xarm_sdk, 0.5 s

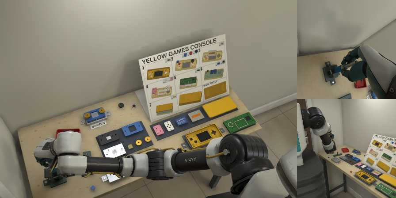R 562 -428 939, 0 1 -100, 83 -55 0, 8, tips 15 35 124, 24 58 126, 6 58 125, -10 42 57, -22 42 51. Base. Camera 361 111 1993, -16 -57 -80, -97 22 4
arm.set_servo_cartesian([562.1, -428.5, 938.6, -179.9, -0.6, 56.4])
arm.set_gripper_position(74)
arm.move_thumb(15.2, 34.7, 124.0)
arm.move_index(24.3, 58.3, 125.7)
arm.move_middle(5.7, 58.0, 124.8)
arm.move_ring(-9.7, 41.6, 56.9)
arm.move_little(-21.6, 41.5, 51.2)
base.move(0.0, 0.0, 0.0)

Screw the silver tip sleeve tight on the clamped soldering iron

arm.set_servo_cartesian([562.3, -427.5, 938.2, -179.9, 0.3, 14.9])
arm.set_gripper_position(0)
arm.move_thumb(17.1, 48.0, 119.8)
arm.move_index(22.3, 49.7, 122.7)
arm.move_middle(5.6, 51.5, 121.9)
arm.move_ring(-10.6, 43.0, 55.7)
arm.move_little(-21.3, 41.6, 51.7)
